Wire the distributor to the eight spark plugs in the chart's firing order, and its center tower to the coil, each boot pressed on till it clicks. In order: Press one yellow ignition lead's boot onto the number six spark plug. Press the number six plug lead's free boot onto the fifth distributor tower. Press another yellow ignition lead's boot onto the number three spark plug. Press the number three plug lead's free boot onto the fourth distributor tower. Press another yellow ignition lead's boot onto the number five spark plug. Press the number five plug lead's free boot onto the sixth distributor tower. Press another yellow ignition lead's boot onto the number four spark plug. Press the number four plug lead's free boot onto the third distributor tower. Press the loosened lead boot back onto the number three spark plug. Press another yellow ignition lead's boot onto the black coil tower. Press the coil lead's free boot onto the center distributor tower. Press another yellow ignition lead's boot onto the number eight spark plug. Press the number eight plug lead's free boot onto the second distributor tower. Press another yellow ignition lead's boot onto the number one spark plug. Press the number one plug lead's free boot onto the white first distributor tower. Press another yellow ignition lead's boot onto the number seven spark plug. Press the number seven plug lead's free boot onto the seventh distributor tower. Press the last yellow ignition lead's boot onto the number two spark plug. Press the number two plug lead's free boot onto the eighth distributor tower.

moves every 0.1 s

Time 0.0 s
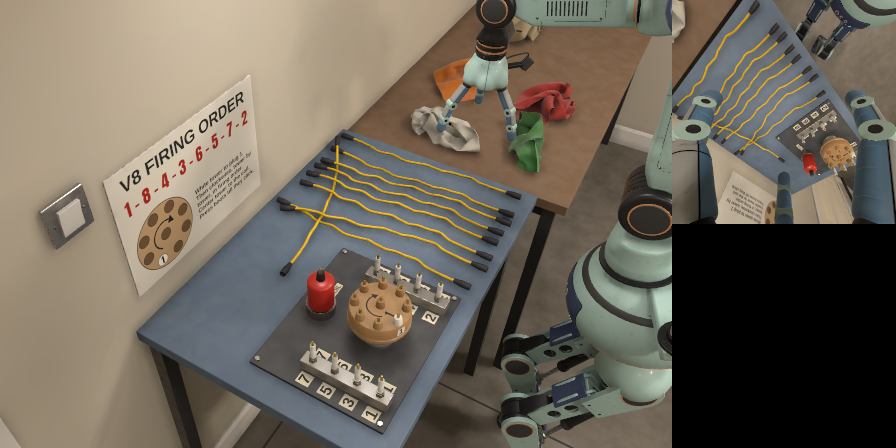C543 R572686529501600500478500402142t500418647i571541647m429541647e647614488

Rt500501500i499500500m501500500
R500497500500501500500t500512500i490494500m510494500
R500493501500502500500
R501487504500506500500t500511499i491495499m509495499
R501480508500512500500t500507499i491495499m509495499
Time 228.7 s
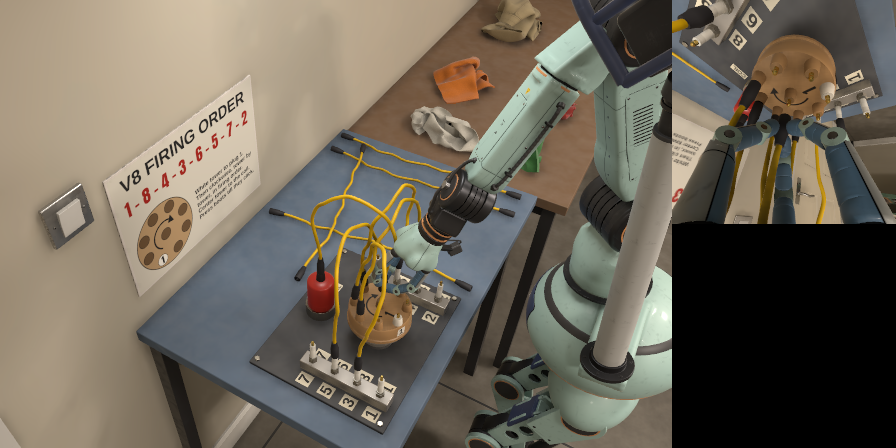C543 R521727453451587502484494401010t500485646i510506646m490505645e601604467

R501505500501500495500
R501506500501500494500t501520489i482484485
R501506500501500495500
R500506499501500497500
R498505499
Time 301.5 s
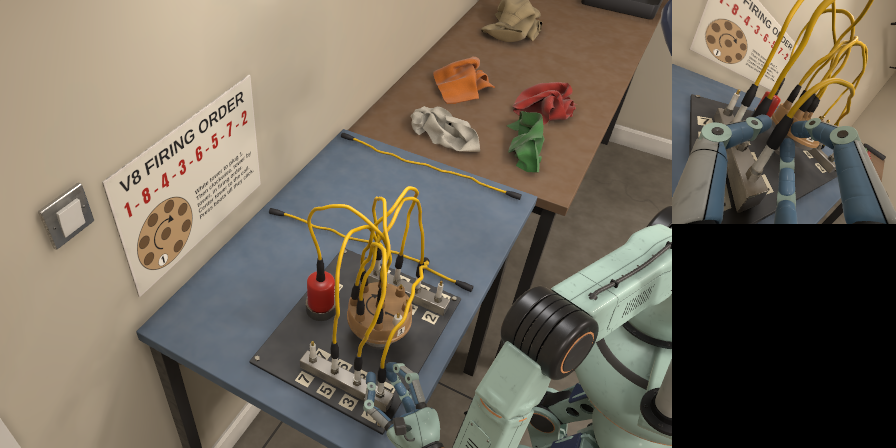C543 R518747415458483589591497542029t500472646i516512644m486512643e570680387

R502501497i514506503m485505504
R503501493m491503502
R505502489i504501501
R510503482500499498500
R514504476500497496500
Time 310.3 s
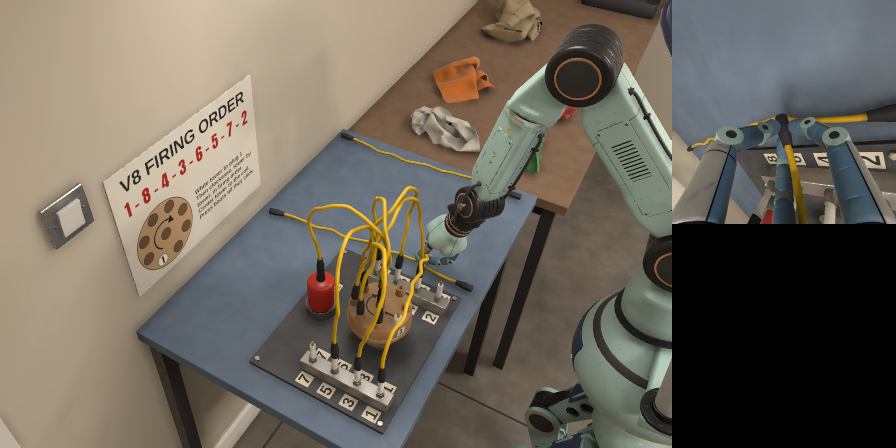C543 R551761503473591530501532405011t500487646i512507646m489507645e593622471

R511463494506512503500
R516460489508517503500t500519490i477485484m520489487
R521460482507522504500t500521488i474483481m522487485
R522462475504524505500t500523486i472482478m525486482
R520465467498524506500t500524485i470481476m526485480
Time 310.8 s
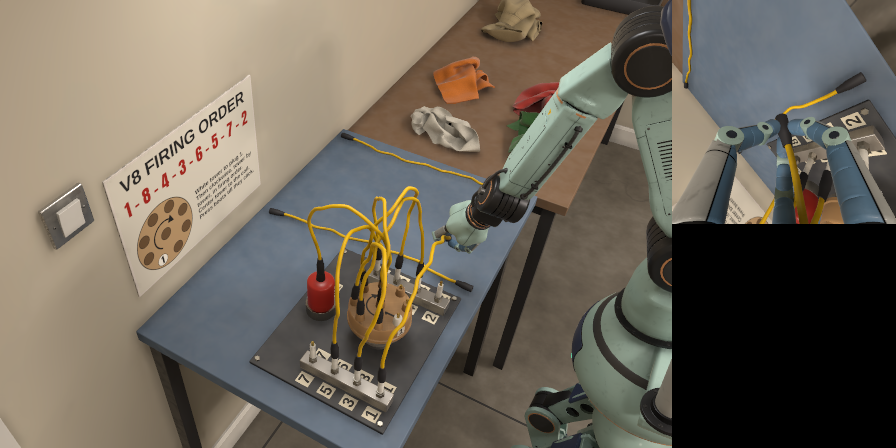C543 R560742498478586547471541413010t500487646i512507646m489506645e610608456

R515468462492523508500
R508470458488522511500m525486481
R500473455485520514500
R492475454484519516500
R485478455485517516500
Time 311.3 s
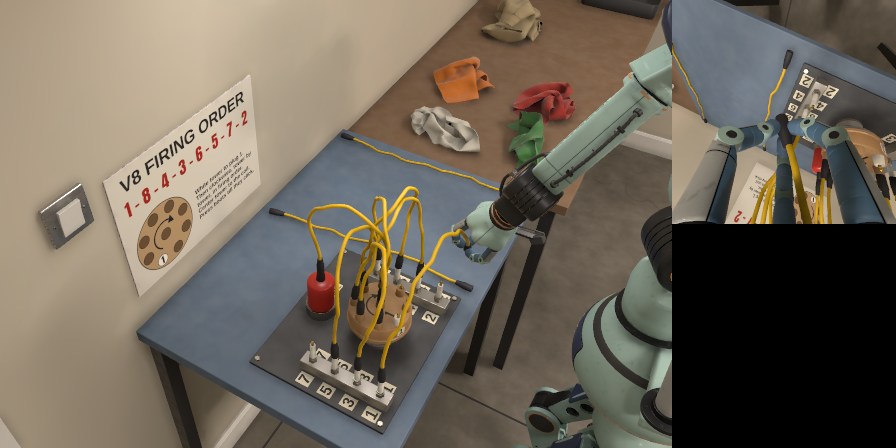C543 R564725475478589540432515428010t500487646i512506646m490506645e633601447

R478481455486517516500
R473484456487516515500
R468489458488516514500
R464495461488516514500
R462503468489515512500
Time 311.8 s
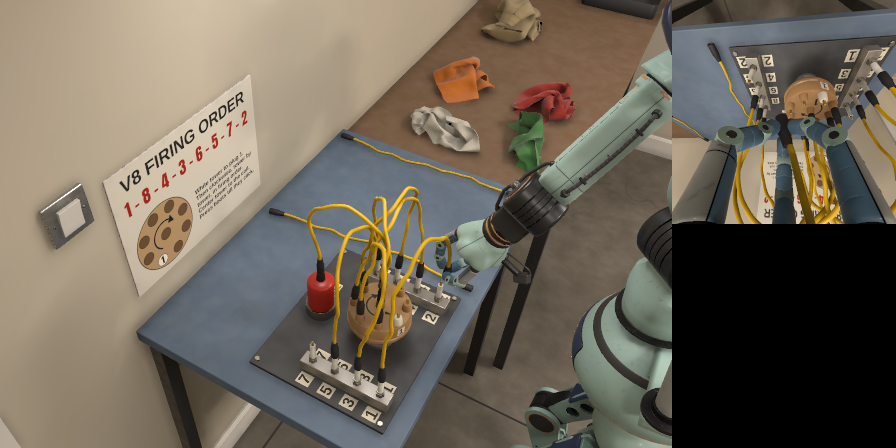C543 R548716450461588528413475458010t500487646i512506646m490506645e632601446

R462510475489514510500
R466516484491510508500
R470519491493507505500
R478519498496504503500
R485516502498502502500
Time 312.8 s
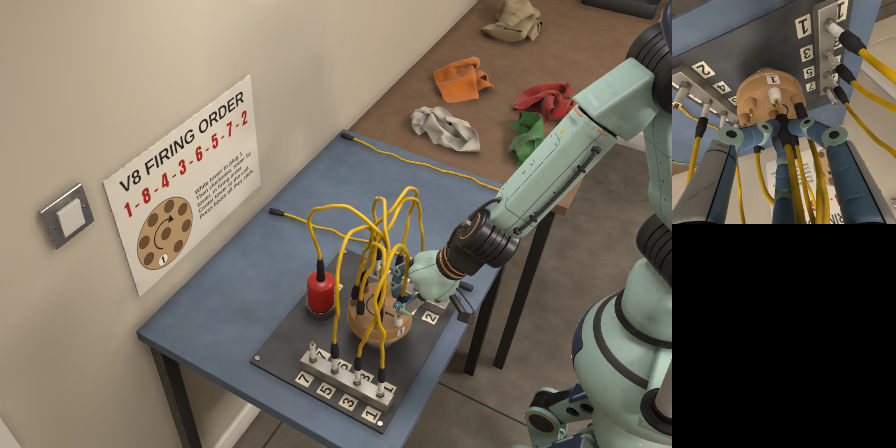C543 R528728443455586523411459479010t500486646i512507646m490506645e609607442

hold
hold
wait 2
R501502500499500497500
R502504500497500494500
R501505499496500494500
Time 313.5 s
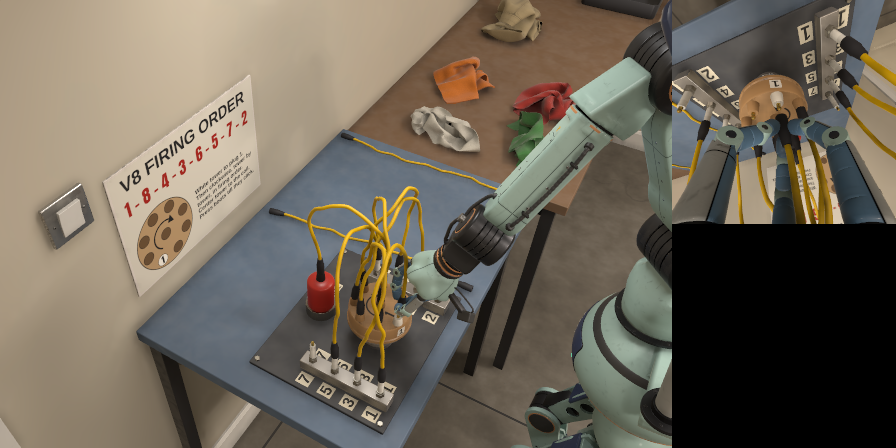C543 R528729443460589521409464480010t500486646i512506646m490506645e609607442

R501505499496500494500
R500504500
R499504501499500499500
R498504502
R497504503
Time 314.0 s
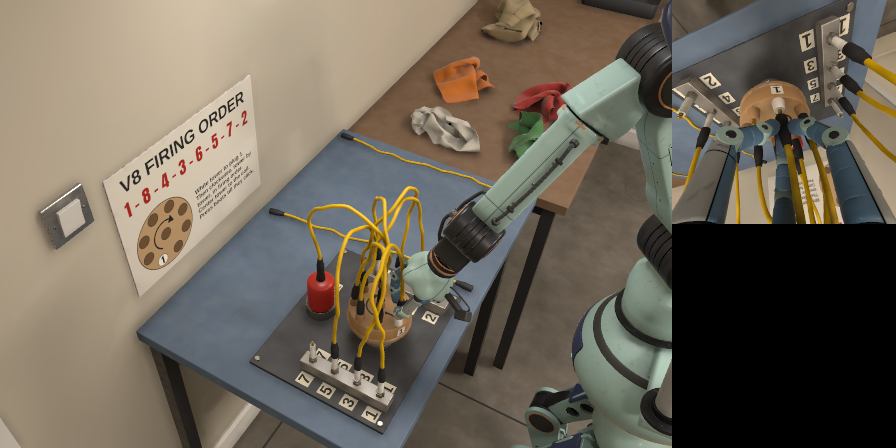C543 R528731443464592518407467481010t500486646i512506646m490506645e606608443

R497503503
R498502502
R499503500
R500504499
R501506499
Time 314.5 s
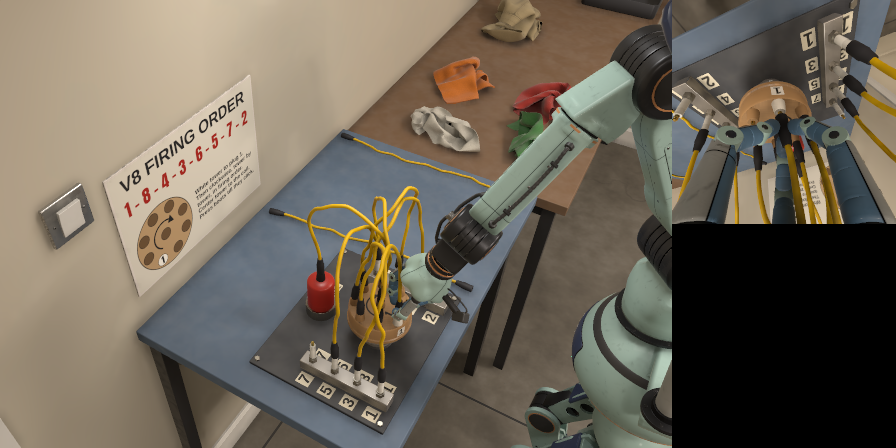C543 R527733443464592518407467481010t500486646i512506646m490506645e605609443

R501508500t500519489i476487483m520489486
R500510500t500521488i473485481m523487484
R500511500t500523486i471483478m525485481
R500510500t500524486i471482477m527484480
hold
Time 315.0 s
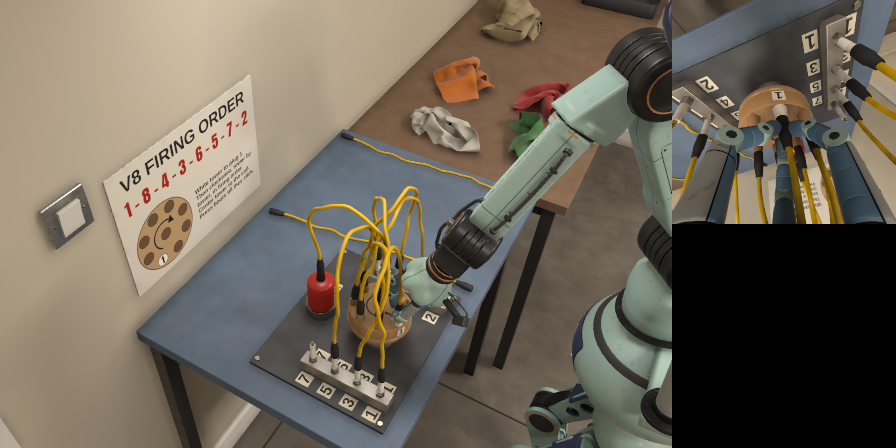C543 R528735443463591518408466481010t500488645i511508646m489507645e603610442

R499504500t500523486
R499502500
R499502500
hold
hold
R499500500
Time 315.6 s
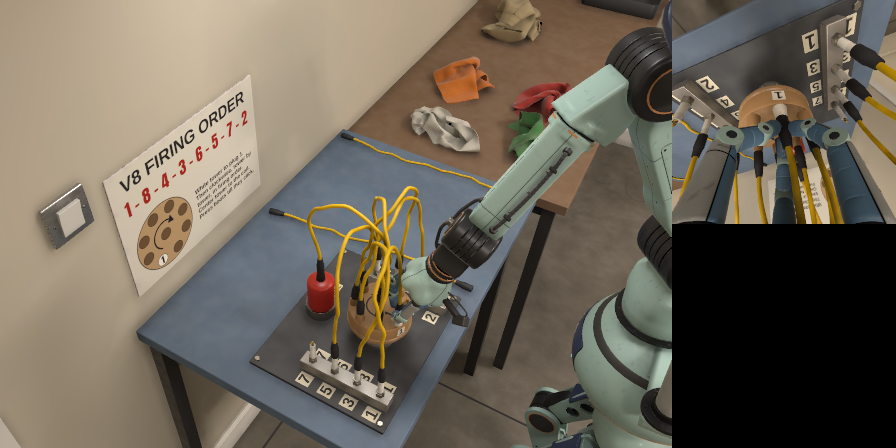C543 R528735443464591518408467481010t500488646i511508646m489507645e603610442

R499498500
R500498500
R500498500
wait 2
R500500500t500520487i474485480m523487482
R500501500t500504495i491494492m507496493
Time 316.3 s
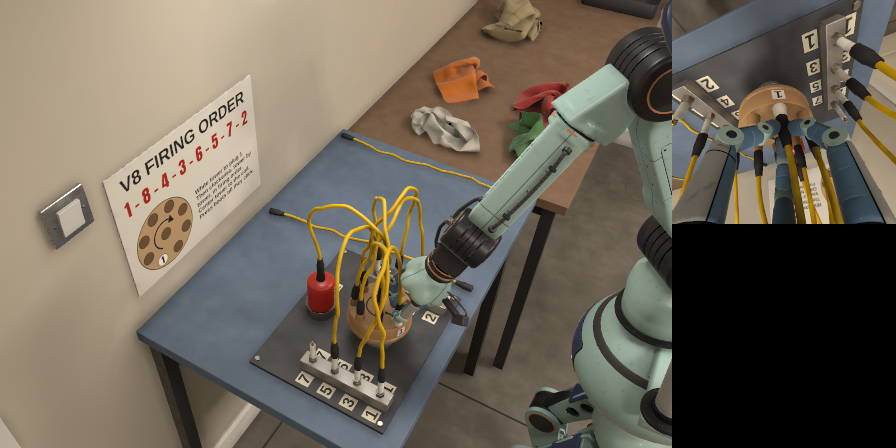C543 R528735443464592518407467481010t500487646i511507646m490506645e603610442

R500501500t500485500i512506500m487508501
Rt500479501i520511501m480512502
Rt500477502i522513502m477514503
Rt500487501i514508501m486508502
R501499500t500496500i505503500
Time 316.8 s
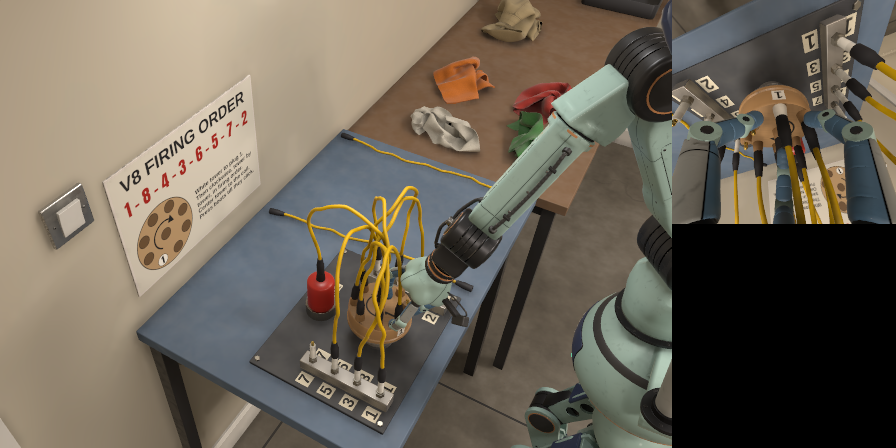C543 R528735443464591518408467481056t500463647i531518647m470517646e603610442

R501497499m497502500
R504494499
R508490498
R514482496
R519475494499501500500m501499500
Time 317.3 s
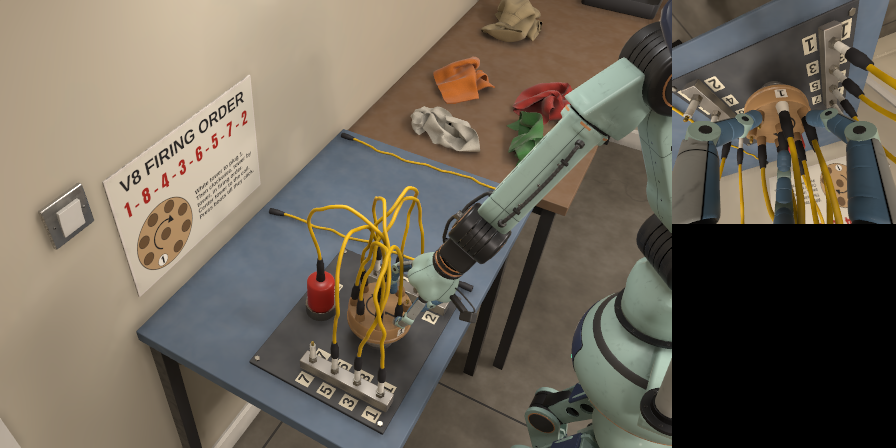C543 R531730442464591518408467481058t500464646i532518646m467519646e609607443

R527470495498504500500
R533468498497507500500
R538469503494512499500
R541473509491517499500
R542477516489522499500
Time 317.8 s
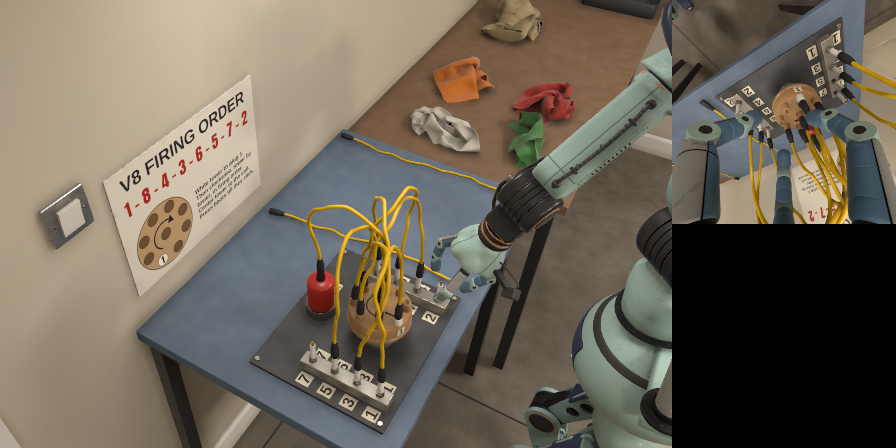C543 R548715442465592516406465497057t500464646i532518646m468518646e636600447

R541481523488526499500
R539484530488528498500
R536485535488528498500
R532486539488528498500
R529488542489529497500
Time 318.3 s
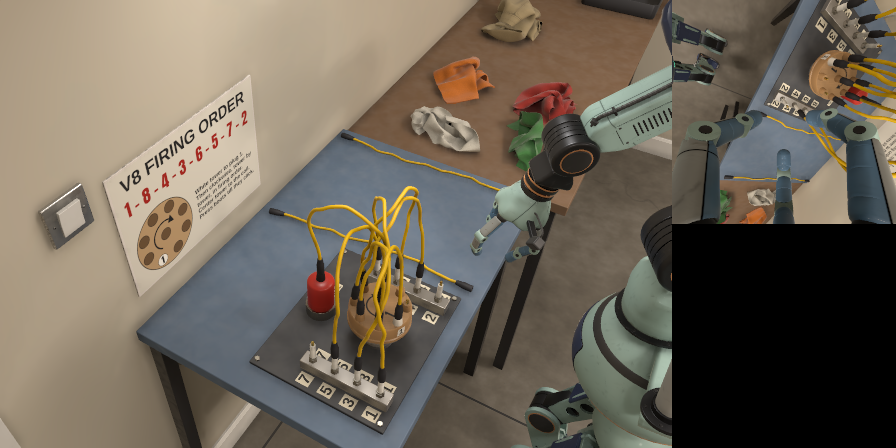C543 R571705458473596509420473554057t500464646i532518646m468518646e662601443

R525490546490529497500
R522493548491529496500
R521495551492529496500
R520497552492529496500
R518499552492530495500
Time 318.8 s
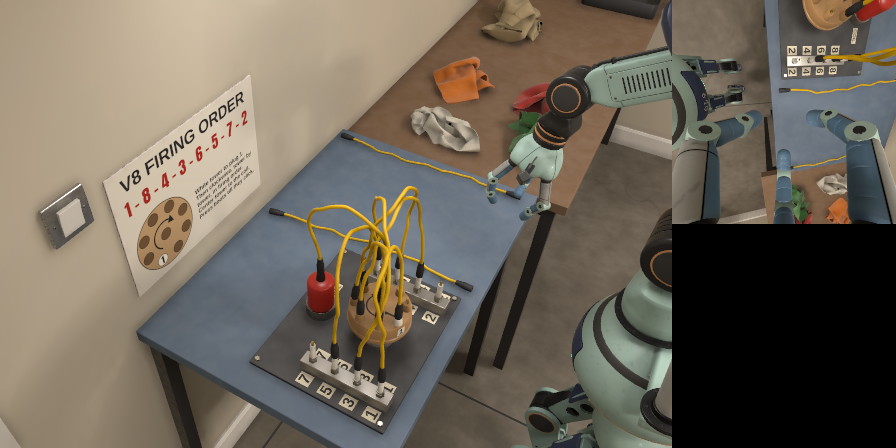C543 R583701481480598503455489589057t500464646i532518646m468518646e655600432

R517501552493530495500
R517503553494530495500
R518505553494529494500
R518508552494529494500
R517510552495529494500
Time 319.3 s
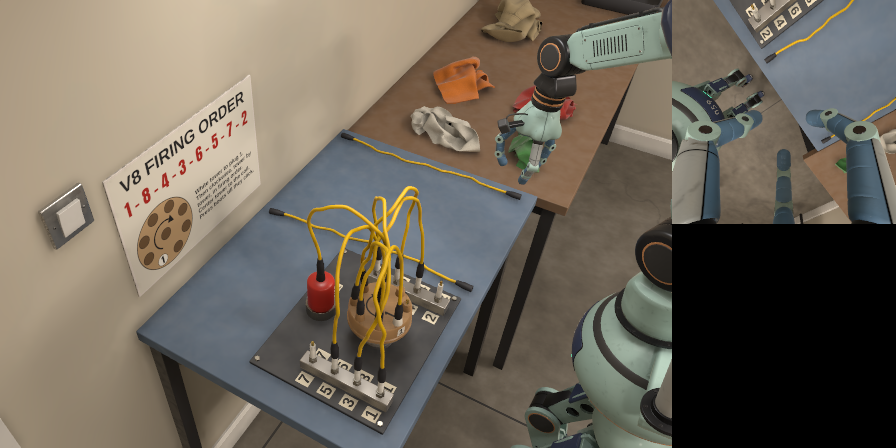C543 R594703510489599496514506599057t500464646i532518646m468518646e637600446

R517512551496525494500
R518515550497521494500
R518518548499515496500
R518520548500510497500
R518522547500505498500
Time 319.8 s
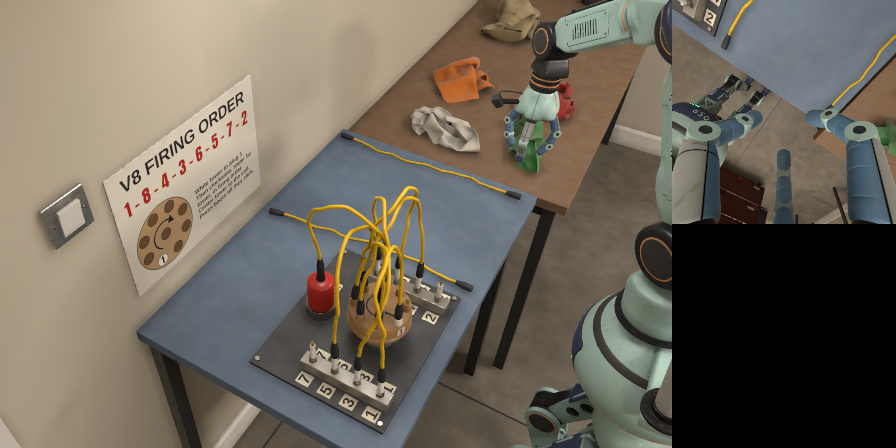C543 R604710537495600492547510588057t500464646i532518646m468518646e629606470

R518525545
R517530542
R516534540
R515538536
R514541532
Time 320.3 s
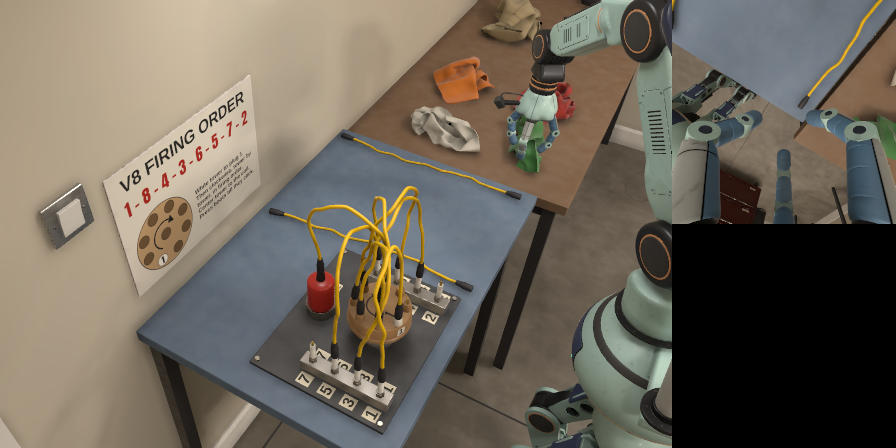C543 R613727558496600491548510587057t500464646i532518646m468518646e628617493

R511544525
R509545519
R506543513501501500500
R504540508
R502533504
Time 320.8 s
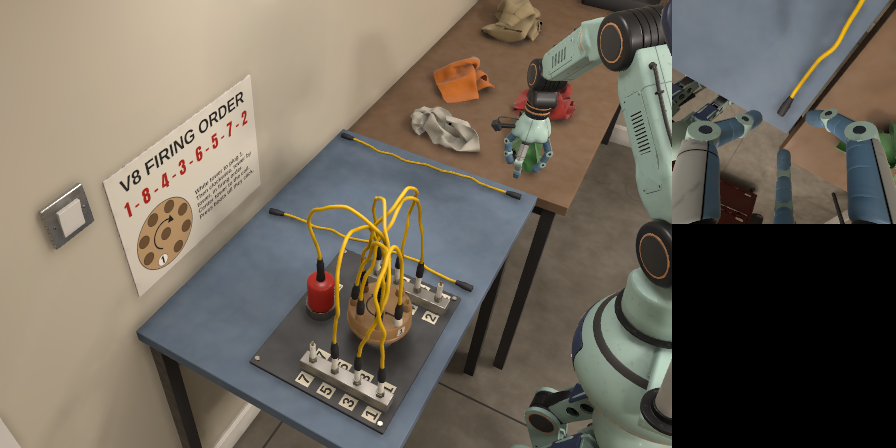C543 R617750568495600491549510587057t500464646i532518646m468518646e627631508

R501524502
R500516500
R500509500501500500500
R500504500
hold
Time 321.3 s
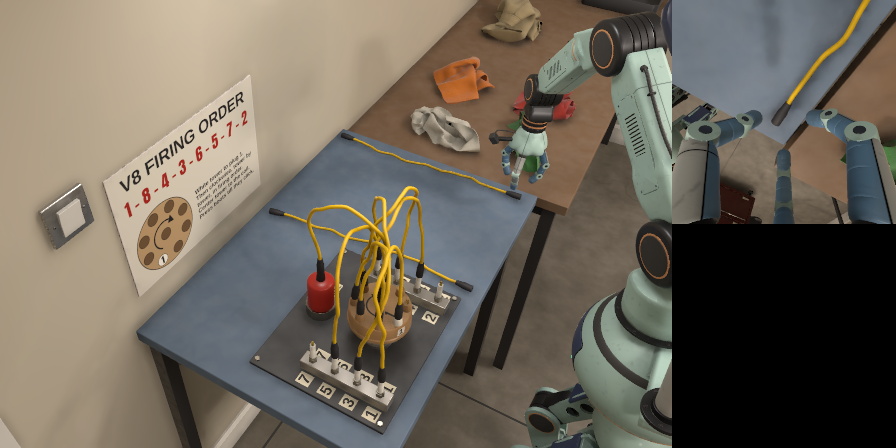C543 R617758568496600492549509587057t500464646i532518646m468518646e627635512

hold
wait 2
R501503500t500505500i496498500m504498500
R501507500
R501511500500501500500i496498500m504498500
R501513500500502500500t500505500i496498500m504498500
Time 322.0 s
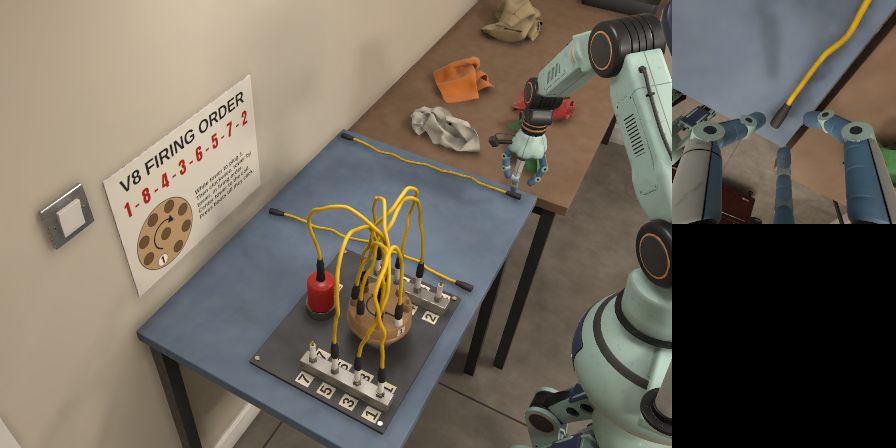C543 R618761568495600492550509586049t500468646i528517646m472516646e627636513

R501515500t500505500i496498500m504498500
R501515500500501500500i496498500m504498500
R500513499t500505500i496498500m504498500
R499511499t500504500i496498500m504498500
R499509499t500504500i496498500m504498500
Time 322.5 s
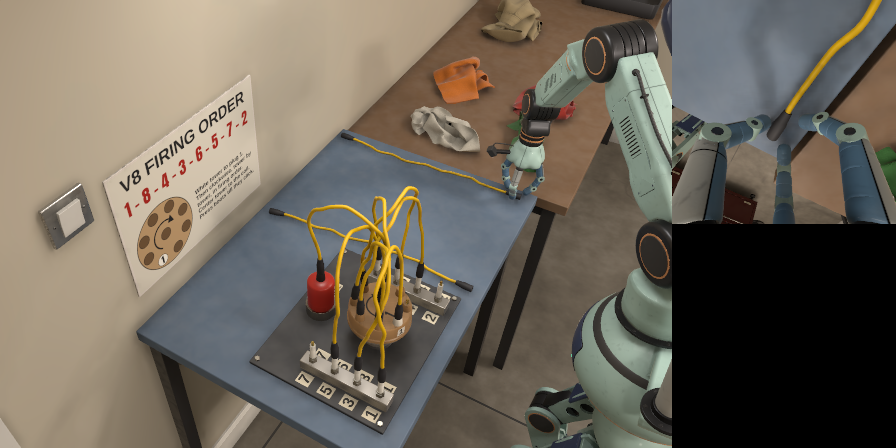C543 R618768568495600492551509585038t500474646i524514646m477514646e626641516

R500506500t500504500i496497500m504498500
R500506499t500504500i496498500m504498500
R500508499t500504500i497498500
R500509499t500504500i497498501
R500510499t500505500m503499501
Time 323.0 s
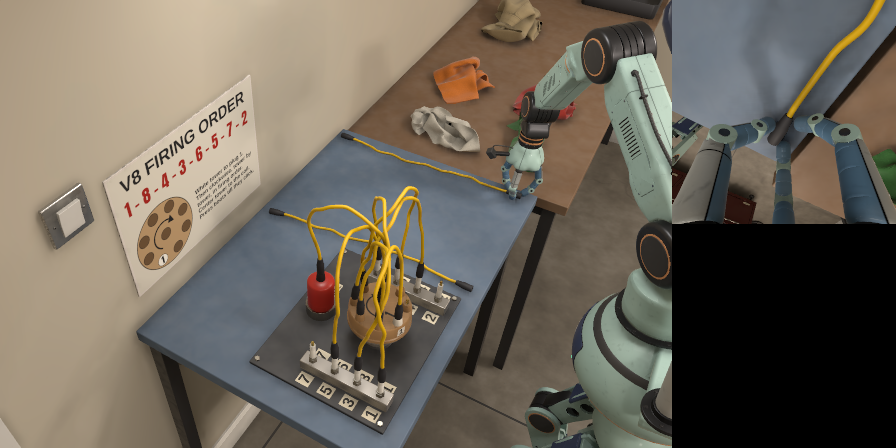C543 R618769568496600493551508586026t500481647i519510646m481510645e626641517

Rt500499500i497499501
Ri497499501m498502501
hold
Ri497499501
Rm498503502
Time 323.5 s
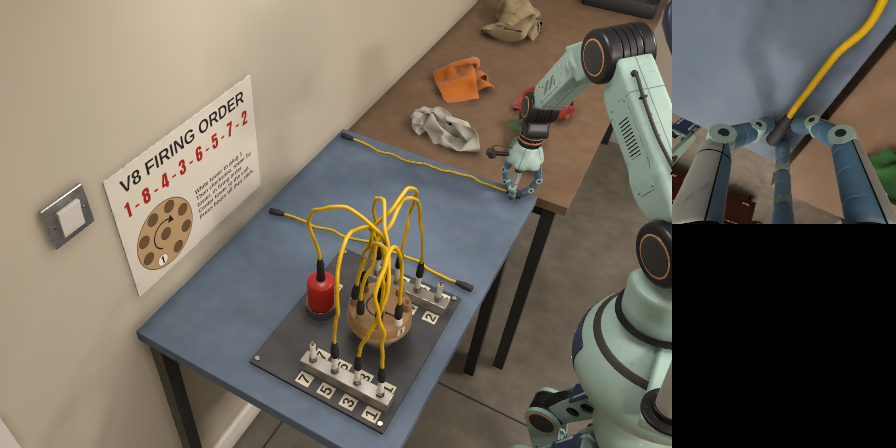C543 R618769569496600494551507586024t500479647i516508645m481509645e626641517

Rm498504502
Ri498500502
Rt500505498i496499499m503500500
Rt500515493i485492492m515493493
Rt500523487i476486483m525487485
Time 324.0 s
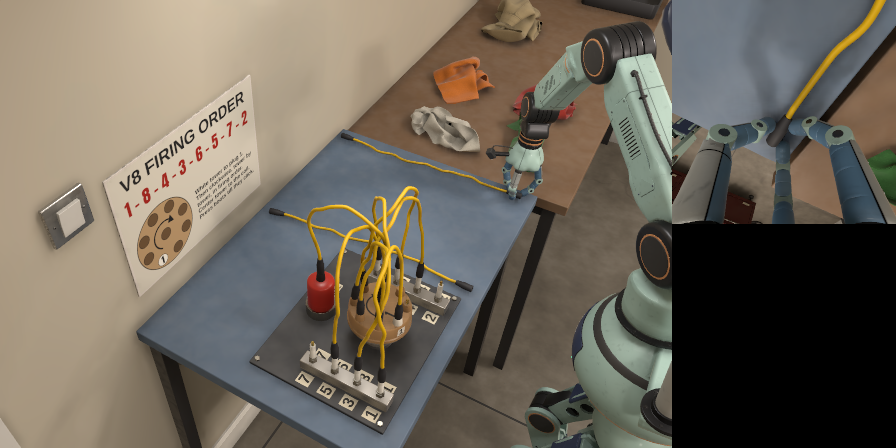C543 R618769569496600494551508586021t500480646i513507645m481509644e626642517

Rt500524487i476485482m525486485
Ri481484484m516488489
R501506500i485483486m512488491
hold
hold
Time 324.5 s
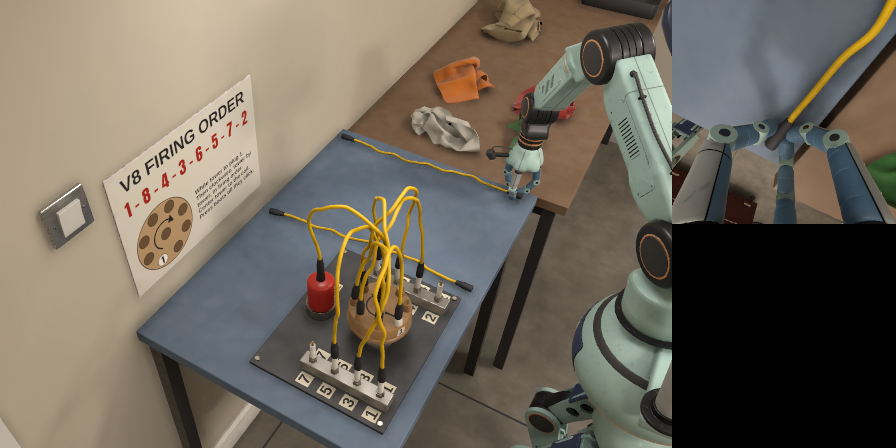C543 R617770568495600492551509585008t500484644i505508641m493507640e626642517

R501502500i486482486m511487491
R501496500
R498485499501499500500
R494472498502499500500t500524486i487482487m510488492
R487464497503498500500
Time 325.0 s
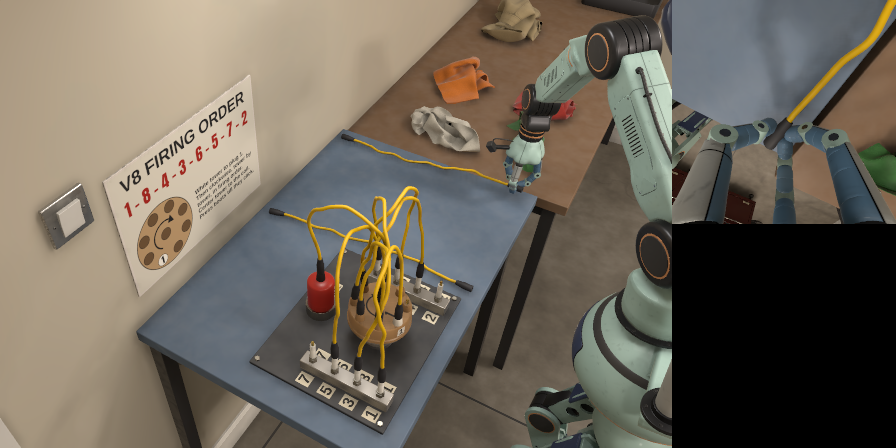C543 R616761567495600494550508586007t500482646i504506641m493506640e626637514

R478460496504496501500t500526484i488482487
R470462494504493502500
R462466492504491502500t500525485i488481487m509488493
R456471491505491503500
R453475490505491503500
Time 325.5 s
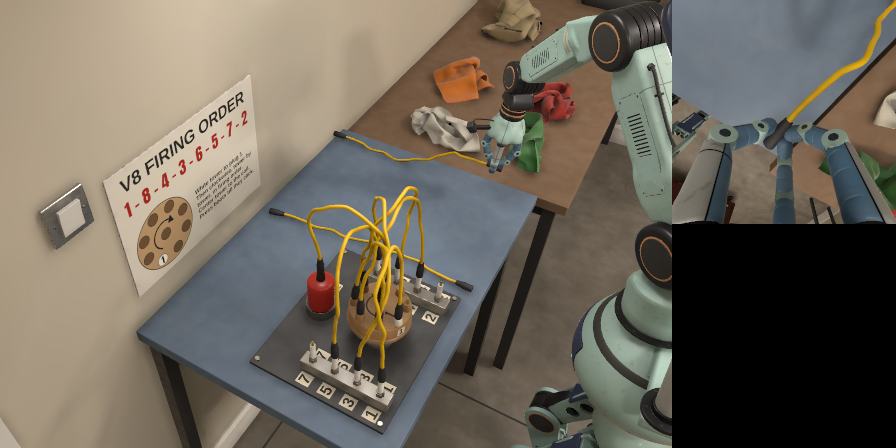C543 R596743564492600503537501593007t500482646i504506641m492505640e620625500

R451479489504490503500i489481487m508488493
R450481489503489503500
R450482489504490504500i490480488
R450483489504490504500
R449484489504490504500m507489494
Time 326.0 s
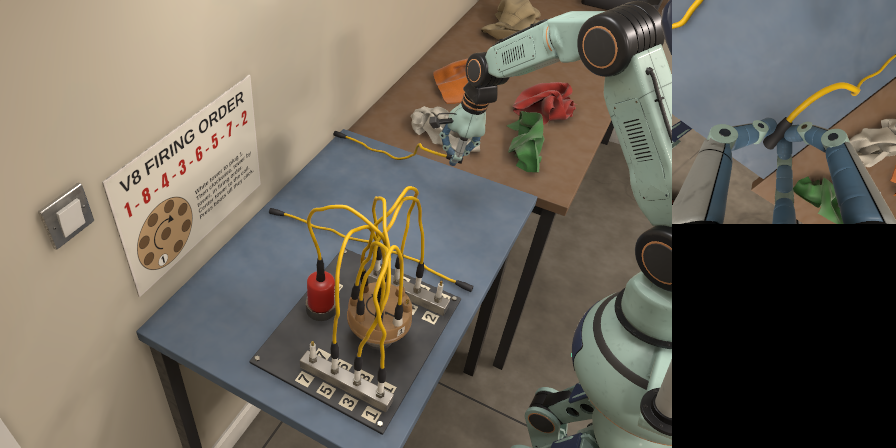C543 R568732558485599508518495598007t500482646i505506641m492505640e612622491

R450485489504490505500
R450486488503490505500
R449486488503491505500i491479488m506489495
R449487488504491505500
R449487488504491505500
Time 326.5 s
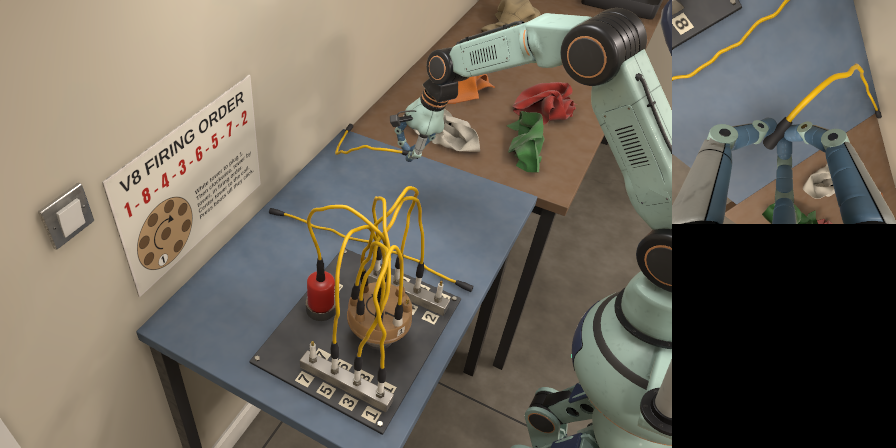C543 R542725553477597511502489599008t500482646i505506642m492505641e604623487

R449488487504492505500t500526484i492479488m505489495
R449489487504492506500
R449488486503492506500i492478488m504489496
R450488485503492506500
R450489485504492507500
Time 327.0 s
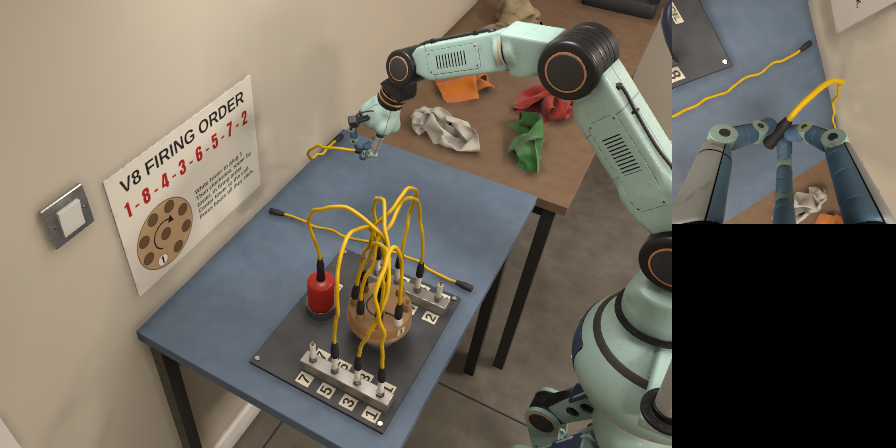C543 R514718546466593513489482598008t500482646i505506642m492505641e595628484

R450489484504493507500
R451488483503493507500i493479488m503488496
R451489482503493507500
R456490482503494506500
R462490483503494506500
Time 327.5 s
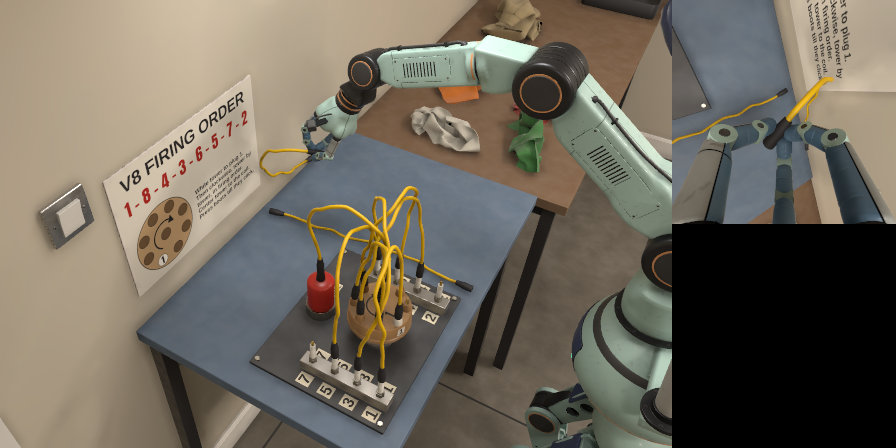C543 R486712537455588514479474594008t500482646i505505642m492505641e584636482

R472492486502495505500t500527483i493479489m502488496
R482495490501497503500
R490498494501498502500
R496499498m501488496
R499500500500500501500
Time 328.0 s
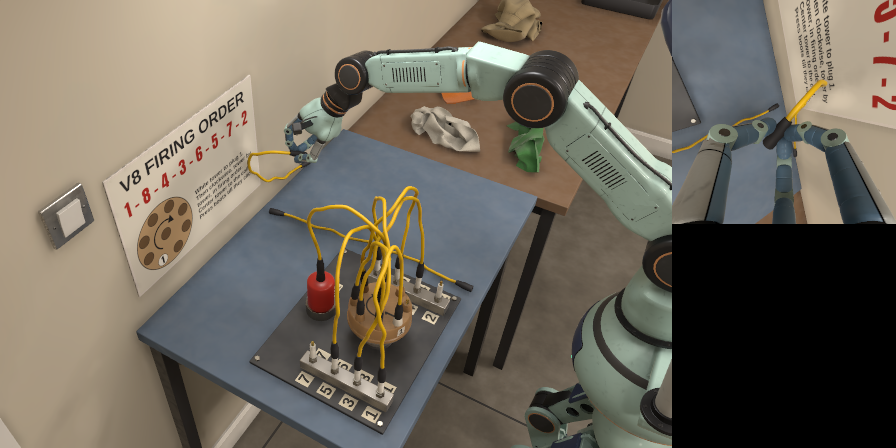C543 R477709533449585514475470592008t500482646i505505642m492505641e581639480

R500500500
Ri493480490m500487497
hold
B500501500
B500504500
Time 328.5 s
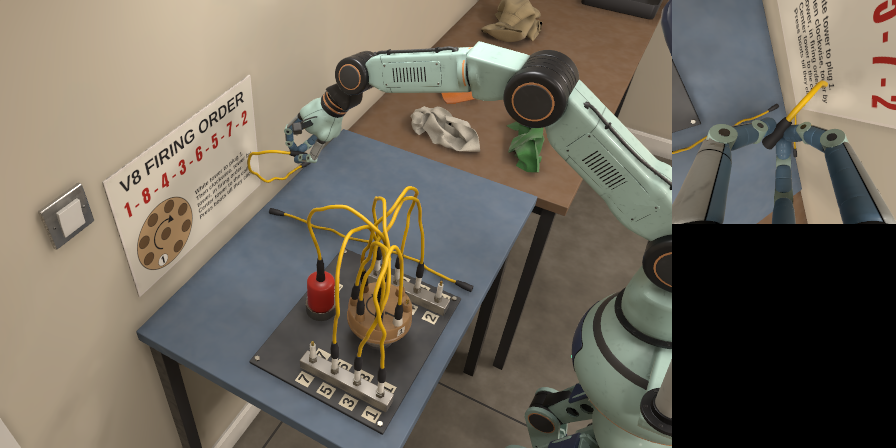C543 R477709533449585514475470592008t500481646i504505642m491504641e581639480

B500508500
B500513500
B500518500
B500522500
B500525500
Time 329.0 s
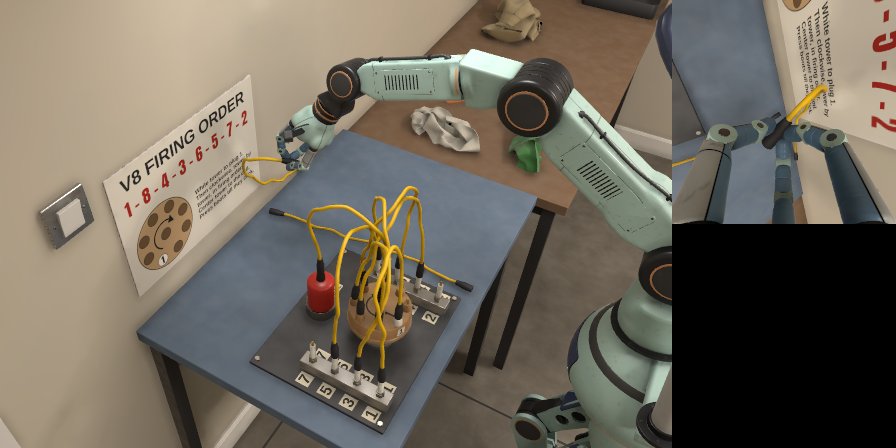C543 R472709525449585514475470592008t500481646i504505642m491504641e577639473

B500528500
Rt500528482i495480490 B500531500
B500533500
B500535500
B500537501
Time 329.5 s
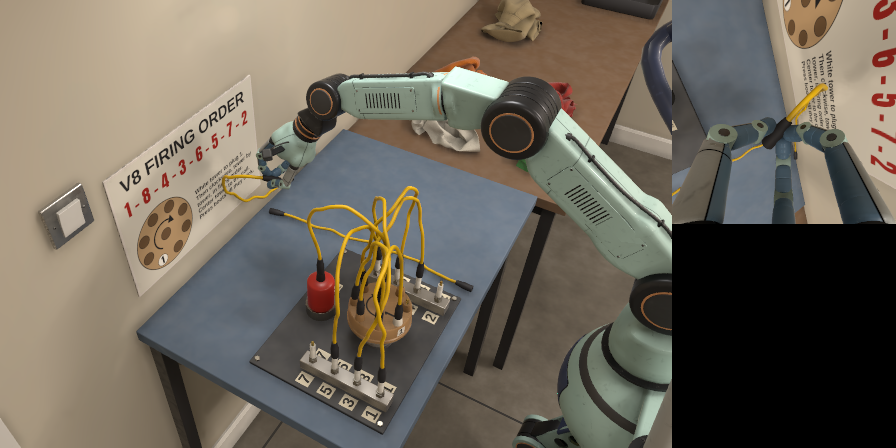C543 R462709509449585514475470592008t500481646i504505642m491504641e568639458

B500537501
B500537500
B500536500
B500535500
B500533500
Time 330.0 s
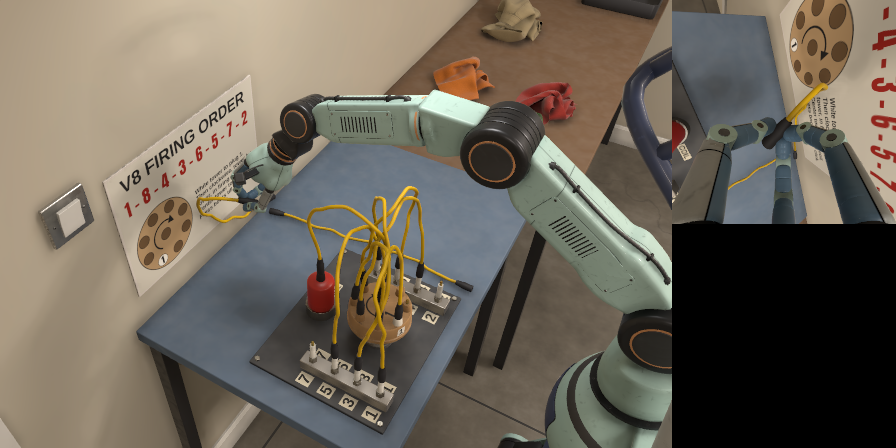C543 R452709492449585514475470592008t500481646i504505642m491504641e557639441

B500531500
B500529500
B500526500
B500523500
B500519500
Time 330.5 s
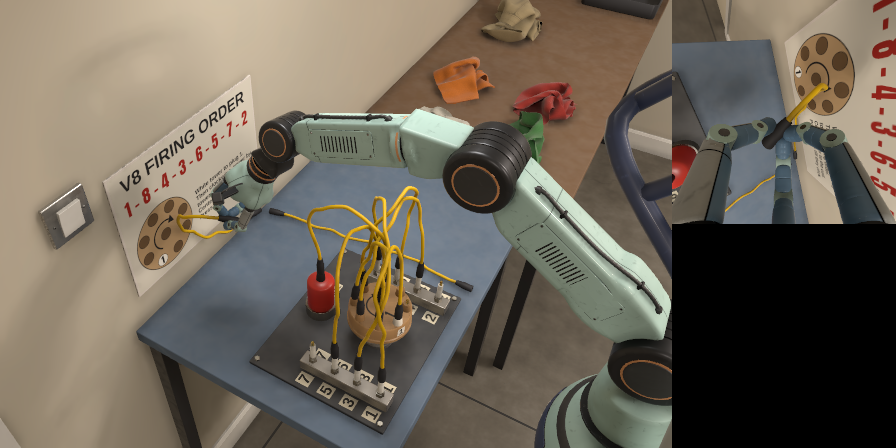C543 R444709479449585514475470592008t500481646i504505642m491504641e549639428

Rt500529481i496481491 B500514500
B500510500
B500506500
hold
hold
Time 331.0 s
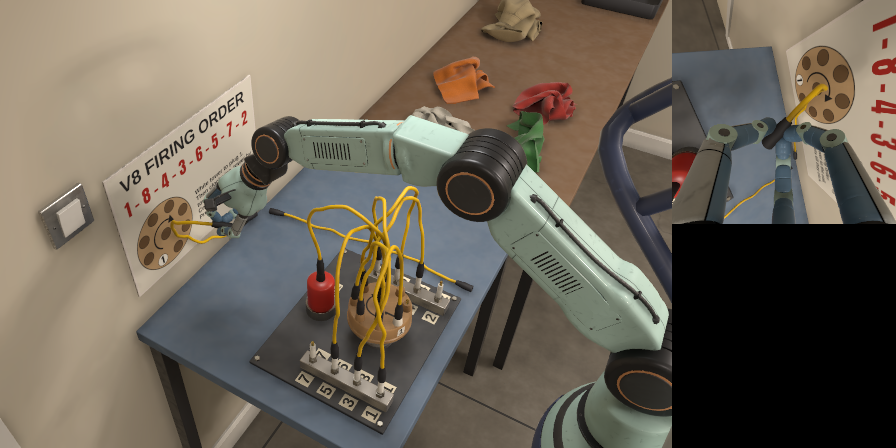C543 R442709476449585514475470592008t500481646i504505642m491504641e546639424

hold
hold
hold
hold
hold
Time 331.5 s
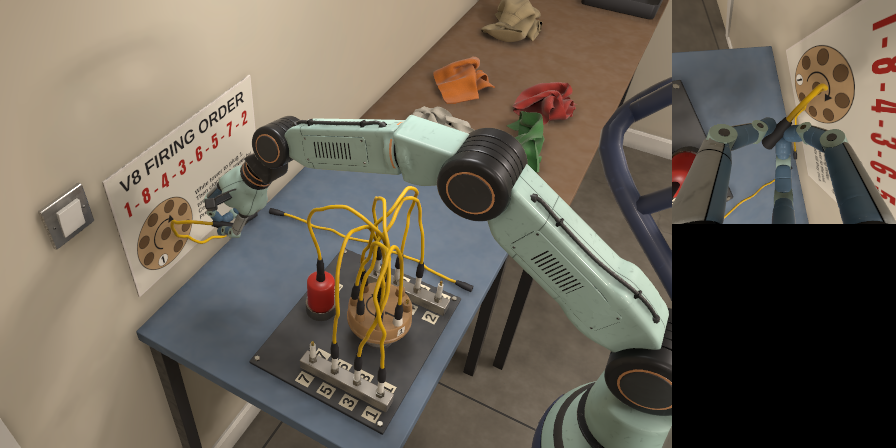C543 R442709476449585514475470592008t500481646i504505642m491504641e546639424

hold
hold
hold
hold
hold
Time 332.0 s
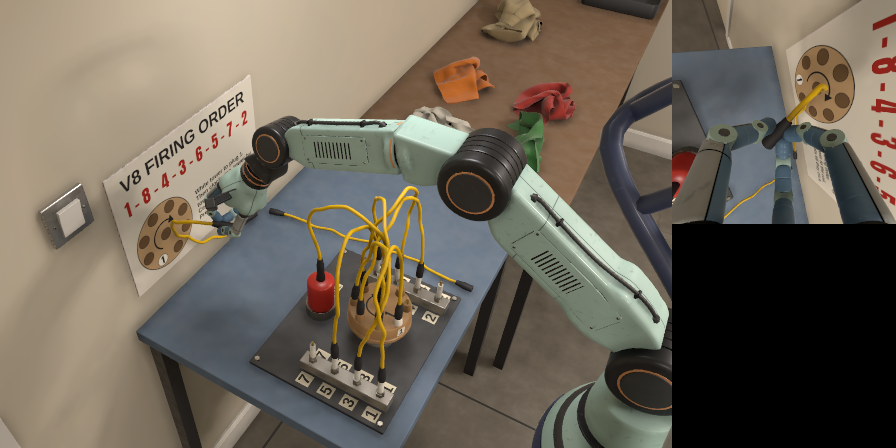C543 R442709476449585514475470592008t500481646i504505642m491504641e546639424

hold
hold
hold
hold
hold
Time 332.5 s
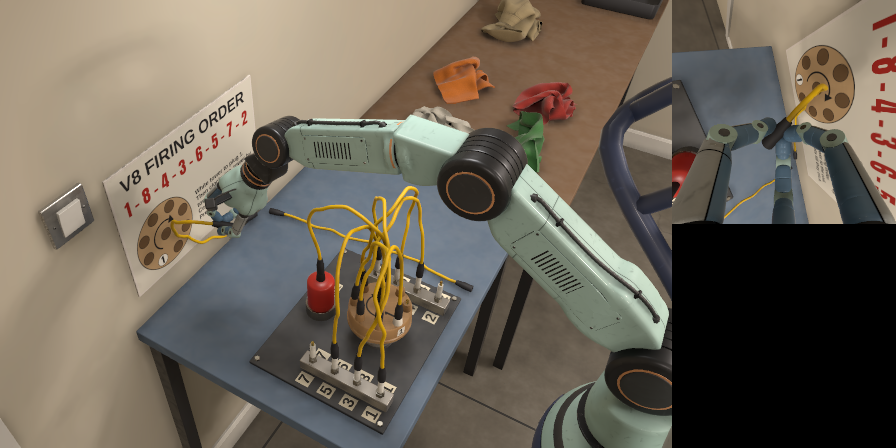C543 R442709476449585514475470592008t500481646i504505642m491504641e546639424

hold
hold
hold
hold
hold
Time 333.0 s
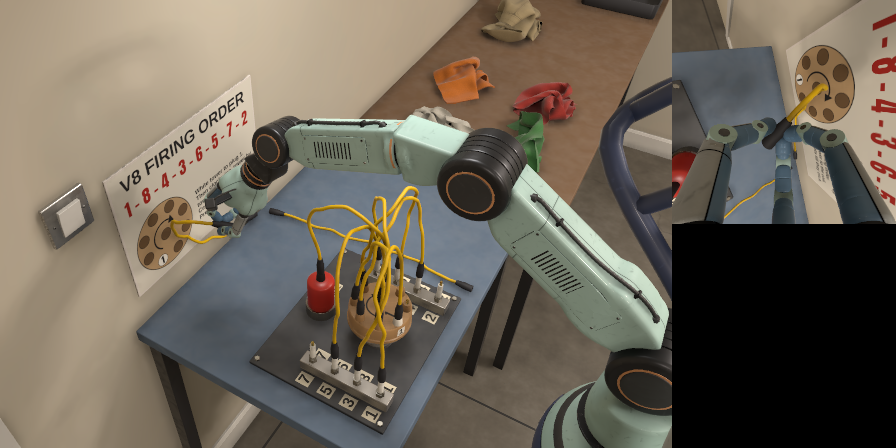C543 R442709476449585514475470592008t500481646i504505642m491504641e546639424

hold
R499499495499502503500
R499498489497504506500
R499497480495507510500
R497496470493510513500
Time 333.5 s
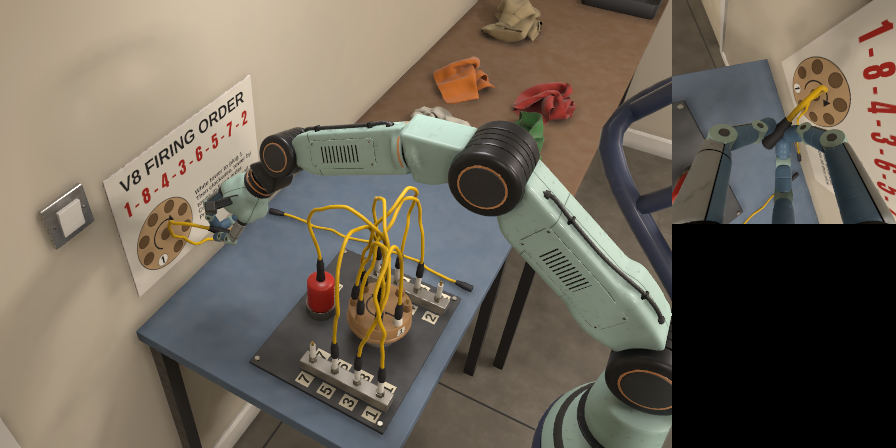C543 R441708470441579514486473595008t500481646i504505642m491504641e549634421

R487493452491512518500
R479492438490514521500
R488494438490519519500
R502498446491522516500i497481492m502487496
R517500456493523513500
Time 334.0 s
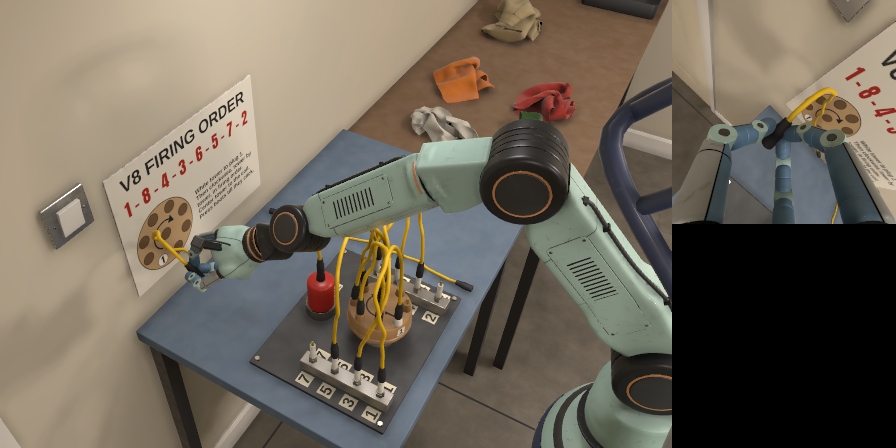C543 R436706440424559526526491596008t500481646i504505642m491504642e554623405

R530502463495524511500
R545505470498526508500
R554508475500527505500
R549510472504525504500
R538513467509524503500
